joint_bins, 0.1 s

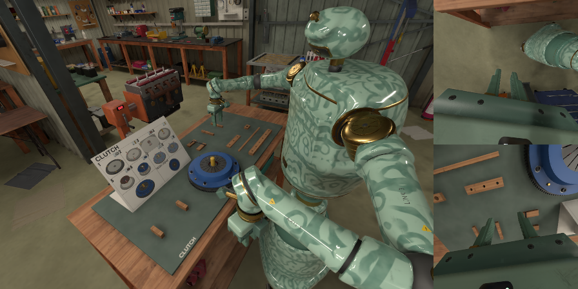R joints 50 61 -45 106 116 -124 -68, 431 -365 170, 0 0 -100, 56 83 0, 50. L joints 64 78 -62 127 121 -113 32, 347 349 208, 0 0 -100, -79 -62 0, 21. Torso joints 418. Base. Camera 399 642 750, 4 -80 -59, -100 0 -7

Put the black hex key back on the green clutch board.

done
